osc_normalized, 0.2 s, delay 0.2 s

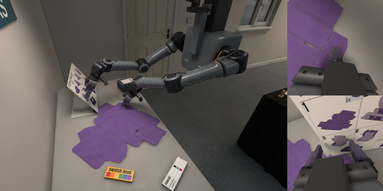R 773 -275 169, 51 -9 -86, -18 -98 0, 83. L 524 -236 20, 43 -35 -83, -65 -76 -1, 0. Base. Camera 825 726 760, -38 -75 -55, -90 44 2

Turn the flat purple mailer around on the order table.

[-0.060, -0.203, -0.066, -0.006, -0.038, 0.034, -0.99, 0.000, 0.000, 0.000, 0.000, 0.000, 0.000, 0.89, 0.000, 0.000, 0.000]
